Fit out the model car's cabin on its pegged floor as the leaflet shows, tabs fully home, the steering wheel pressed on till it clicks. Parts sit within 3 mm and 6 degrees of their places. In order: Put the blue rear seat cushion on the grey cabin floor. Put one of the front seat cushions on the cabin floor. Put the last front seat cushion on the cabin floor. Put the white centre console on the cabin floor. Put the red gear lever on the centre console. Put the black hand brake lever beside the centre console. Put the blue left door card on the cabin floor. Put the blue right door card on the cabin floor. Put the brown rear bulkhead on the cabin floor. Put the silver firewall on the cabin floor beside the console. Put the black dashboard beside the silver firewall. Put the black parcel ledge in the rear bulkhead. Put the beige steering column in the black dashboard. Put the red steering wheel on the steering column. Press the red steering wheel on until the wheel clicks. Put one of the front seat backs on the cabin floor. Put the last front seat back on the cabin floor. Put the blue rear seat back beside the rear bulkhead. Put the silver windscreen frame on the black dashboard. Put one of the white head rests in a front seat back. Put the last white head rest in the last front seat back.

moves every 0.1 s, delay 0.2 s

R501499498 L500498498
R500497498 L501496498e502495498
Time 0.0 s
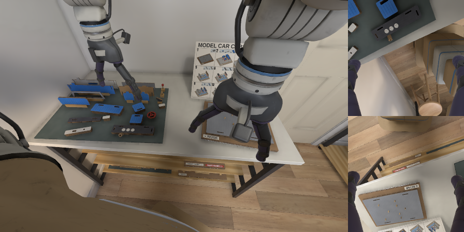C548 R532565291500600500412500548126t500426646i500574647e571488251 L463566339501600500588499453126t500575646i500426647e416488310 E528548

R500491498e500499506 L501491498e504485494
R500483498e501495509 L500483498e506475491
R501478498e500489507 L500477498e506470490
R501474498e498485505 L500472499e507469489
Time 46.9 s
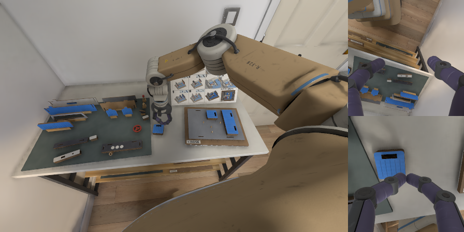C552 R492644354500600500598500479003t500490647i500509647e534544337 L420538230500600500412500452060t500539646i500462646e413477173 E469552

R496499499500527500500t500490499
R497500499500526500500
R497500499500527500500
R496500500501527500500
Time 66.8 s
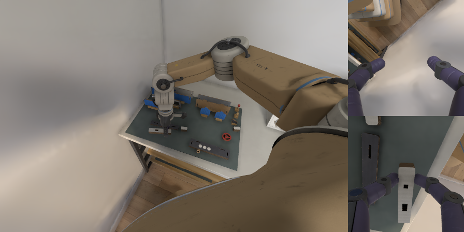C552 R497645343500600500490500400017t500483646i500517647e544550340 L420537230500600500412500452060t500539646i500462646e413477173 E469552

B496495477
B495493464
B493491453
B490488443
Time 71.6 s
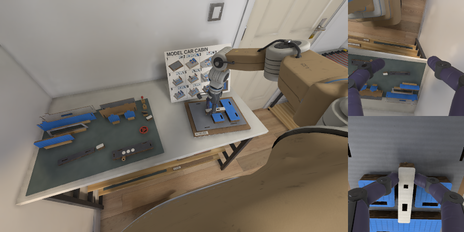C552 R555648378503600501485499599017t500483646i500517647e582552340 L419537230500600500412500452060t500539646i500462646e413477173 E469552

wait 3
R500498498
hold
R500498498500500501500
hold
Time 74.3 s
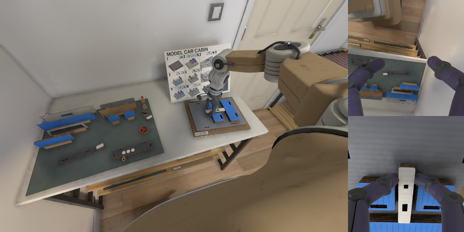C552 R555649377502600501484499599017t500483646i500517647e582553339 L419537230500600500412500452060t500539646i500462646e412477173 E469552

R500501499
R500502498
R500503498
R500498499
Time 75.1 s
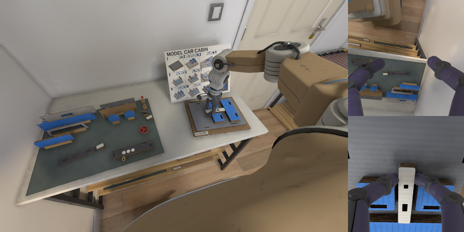C552 R555649378502600501485499599017t500483646i500517647e582553339 L419537230500600500412500452060t500539646i500462646e412477173 E469552

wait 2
R500498498
R500497498
R500496498
hold
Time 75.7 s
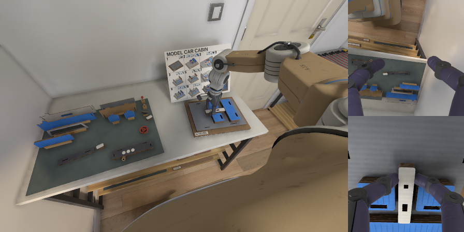C552 R555649377502600501484499599017t500483646i500517647e582553339 L419537230500600500412500452060t500539646i500462646e412477173 E469552

R499499498
R499501498
R500503499
R500503499
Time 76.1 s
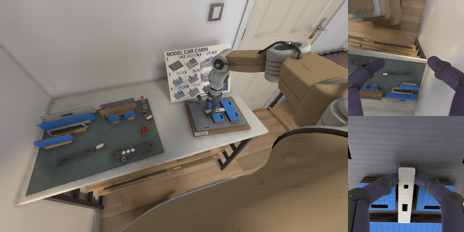C552 R555649377502600501485499599017t500483646i500517647e583553339 L419537230500600500412500452060t500539646i500462646e412477173 E469552

R500498499
hold
hold
hold
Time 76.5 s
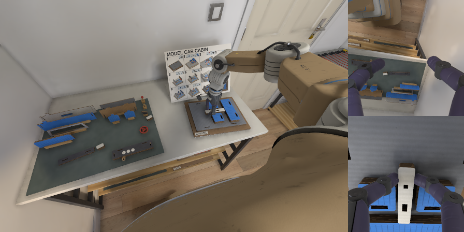C552 R555649377502600501485499599017t500483646i500517647e582553340 L419537230500600500412500452060t500539646i500462646e412477173 E469552

hold
hold
hold
R500498498
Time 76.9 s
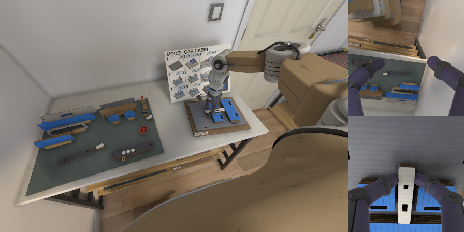C552 R555649377502600501485499599017t500483646i500517647e582553339 L419537230500600500412500452060t500539646i500462646e412477173 E469552

R500496498
R500496499499500500500
R500497501
R499500501
R499502500
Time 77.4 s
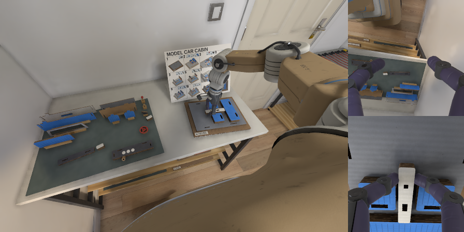C552 R555649377502600500485500599017t500483646i500517647e582553339 L419537230500600500412500452060t500539646i500462646e412477173 E469552

R500503499
R501504499
R500505499
R500504499
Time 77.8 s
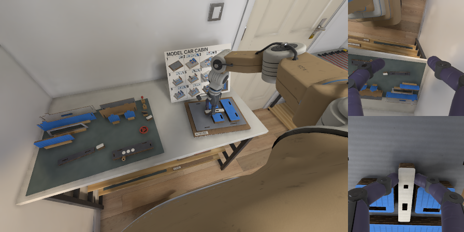C552 R555650378502600500484500599017t500483646i500517647e581554340 L419537230500600500412500452060t500539646i500462646e412477173 E469552

R500502499
hold
hold
R500499499
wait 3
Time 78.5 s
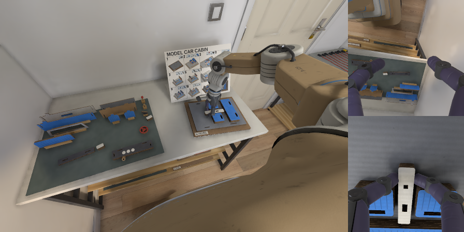C552 R555652378502600500484500599017t500483646i500517646e580555340 L419537230500600500412500452060t500539646i500462646e412477173 E469552

hold
Rt500503499i500495499
Rt500499500i500499500
Rt500498500i500502500
Rt500496500i500504500
Rt500492500i500509500
hold
Rt500494500i500508500
Rt500498500
R500493499i500504500
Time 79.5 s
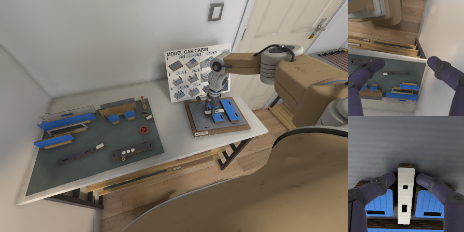C552 R555652378502600500484500599032t500475646i500523647e580555339 L419537230500600500412500452060t500539646i500462646e412477173 E469552

R500485499t500501500i500499500
R500478498
R501472498
R501474498
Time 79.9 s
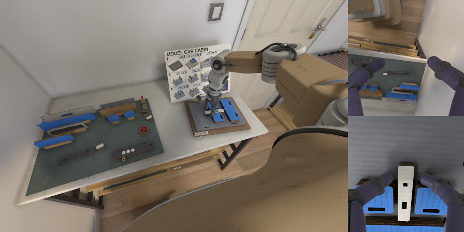C552 R555649378502600501484500599038t500473646i500528647e581553339 L419537230500600500412500452060t500539646i500462646e412477173 E469552

R500481499
R499489499
R500495499
hold
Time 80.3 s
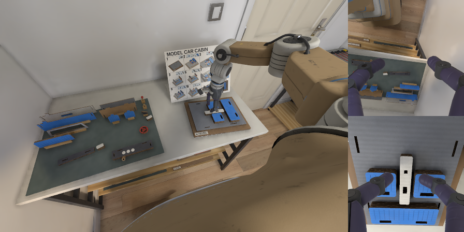C552 R555640378502600501485499599035t500474646i500526646e584549340 L419537230500600500412500452060t500539646i500462646e412477173 E469552

R500498498
R500498498
B501500503
B504500513
B507499528
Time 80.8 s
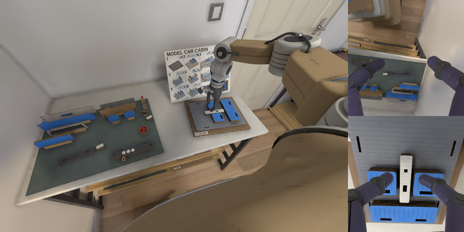C552 R555639378502600500484500599035t500474646i500526646e584548340 L419537230500600500412500452060t500539646i500462646e412477173 E469552

B511499542
B515499554
B517499562
B518499568
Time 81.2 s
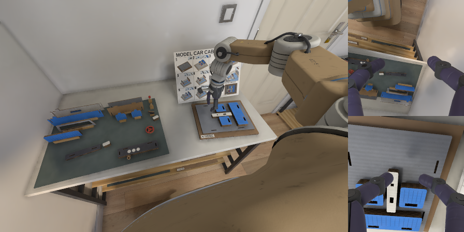C552 R555639378502600500484500599035t500474646i500526646e584548340 L419537230500600500412500452060t500539646i500462646e412477173 E469552

B520499573
B520499572
B519499569
B517499563
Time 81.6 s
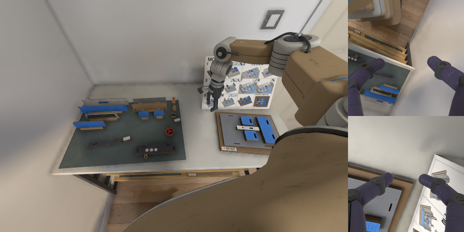C552 R555639378502600500485500599035t500474646i500526646e584548340 L419537230500600500412500452060t500539646i500462646e412477173 E469552

B514499553
B512499543
B508499528
B504499513
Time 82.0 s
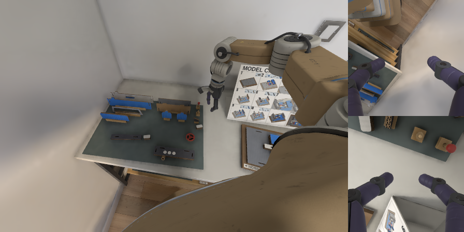C552 R555639377502600500484500599035t500474646i500526646e585548339 L420537230500600500412500452060t500539646i500462646e413477172 E469552

R500498498500500500500
R501498498
hold
hold
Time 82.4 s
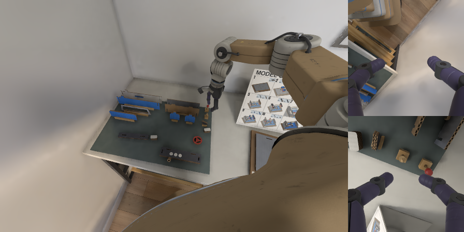C552 R555639377502600500484500599035t500474646i500526646e585548339 L420537230500600500412500452060t500539646i500462646e413477172 E469552

hold
R499499499
hold
hold
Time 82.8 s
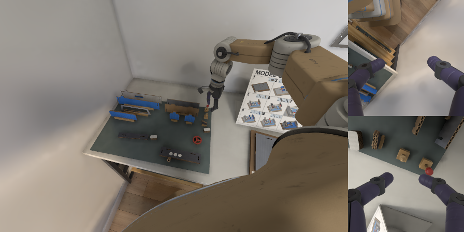C552 R555639378502600500485500599035t500474646i500526646e584548340 L419537230500600500412500452060t500539646i500462646e412477173 E469552

R500497503500491500500t500503500i500497500
R500496509500481501500t500503499i500496499e490493504
R500495516500471501500t500502500i500498500e484491505
R501496520500464501500t500503499i500496499e478494506
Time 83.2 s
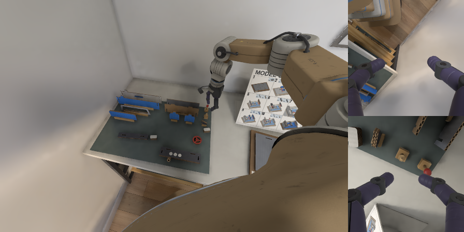C552 R555639379502600500475500597033t500475646i500525646e583548340 L419537230500600500412500452060t500539646i500462646e412477173 E469552

R501501518500465501500t500499500i500501500
R500506514500473501500t500499500i500500501
R500510507501483500500t500499501i500501501
R500511502
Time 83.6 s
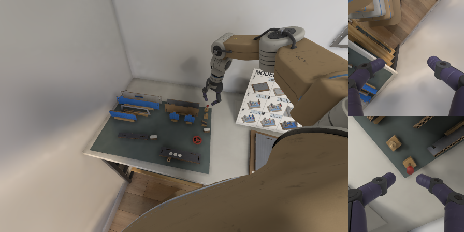C552 R555639387500600499433500574029t500477645i500522646e576546342 L419537230500600500412500452060t500539646i500462646e412477173 E469552

R501507499
R501501499500500500500
hold
hold
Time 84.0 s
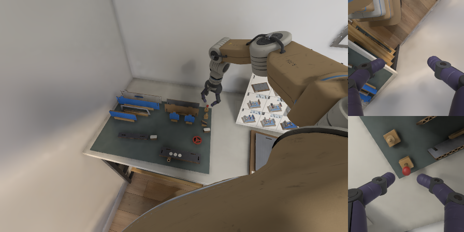C552 R556643389500600500426500567030t500477646i500523647e571549342 L420537230500600500412500452060t500539646i500462646e412477173 E469552

hold
hold
R499506498
R499513498
R499513498
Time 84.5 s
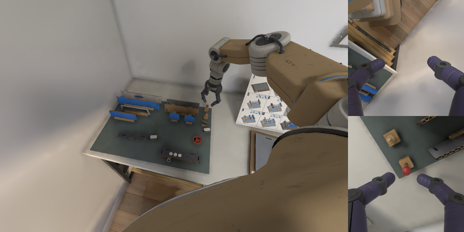C552 R556643389500600500425500567030t500477646i500523647e571549342 L420537230500600500412500452060t500539646i500462646e412477173 E469552

R500510498
R500505498
hold
hold
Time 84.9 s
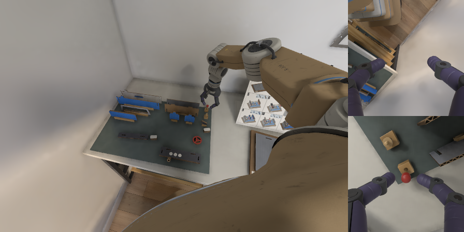C552 R555649389500600500425500567030t500477646i500523647e567553342 L419537230500600500412500452060t500539646i500462646e413477173 E469552

Rt500506500i500495500
hold
Rt500506500i500494500
Rt500506500i500494500
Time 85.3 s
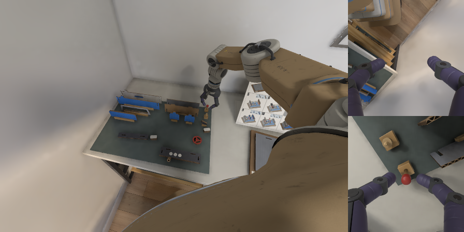C552 R555649389500600500425500567025t500479646i500521647e567554342 L420537230500600500412500452060t500539646i500462646e412477173 E469552

Rt500506500i500495500
Rt500506500i500494500
Rt500506500i500494500
Rt500503499i500496498
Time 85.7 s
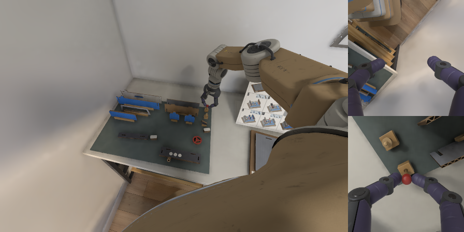C552 R555649389500600500425500567012t500487646i500515647e567553342 L420537230500600500412500452060t500539646i500462646e412477173 E469552

Rt500505497i500491496
Rt500506496i500489494
R500497498t500508497i500488496
R500489498i500489496
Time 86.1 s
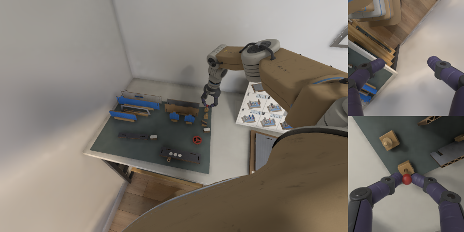C552 R555649389500600500425500567010t500488646i500514647e567553342 L419537230500600500412500452060t500539646i500462646e412477173 E469552

R500479498
R500469498
R500462498
R500463498
